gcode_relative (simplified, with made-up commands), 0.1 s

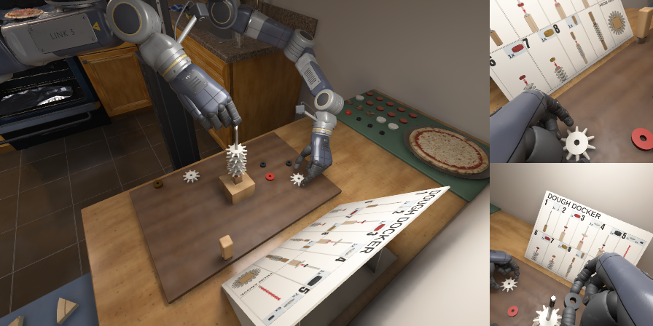R 523 -33 296, -6 40 -91, 99 14 0, 8, tips 17 29 106, 18 62 108, 7 44 67, -10 41 60, -21 41 54. L 590 190 47, -15 -38 -91, -93 37 0, 31, tips 15 -15 125, 15 -78 125, 6 -44 74, -10 -40 66, -22 -39 60. Base. Camera 878 -225 584, -57 39 -72, 55 84 2

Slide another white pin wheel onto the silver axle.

T1 G91 G1 X-0.7 Y4.3 Z-0.3 A0.0 B0.0 C0.0 S6.1
T2 G91 G1 X0.4 Y-0.4 Z-1.4 A0.0 B0.0 C0.2 S30.8
